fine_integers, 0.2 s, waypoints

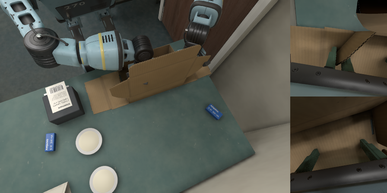R 537 102 16, 18 -1 -98, -10 -99 0, 109. L 561 308 17, 22 -6 -97, -15 -99 3, 14. Base. Camera 820 -53 738, -28 17 -94, 41 91 5
53723,10232,1636,31195,-1594,2783,10884,56100,30849,1738,30650,-2332,3539,1361,0,0,0

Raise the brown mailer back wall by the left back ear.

54022,11786,191,31623,-1884,2717,11000,56499,31813,1534,30982,-1681,3764,904,-6,0,3
